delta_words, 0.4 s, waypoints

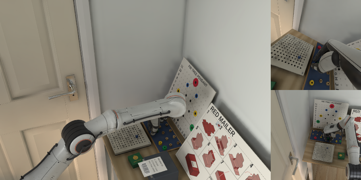R 57 1136 1154, -12 99 -3, -25 0 97, 0, tips 21 51 177, 23 80 179, 9 62 101, -14 58 90, -30 57 81. Base. Camera 1169, -1 61 79, 100 2 0

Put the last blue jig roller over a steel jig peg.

R left 41 up 31 away 9 tipaway 0t500502500i500497499m500500500r500500500l500500501 B500500500
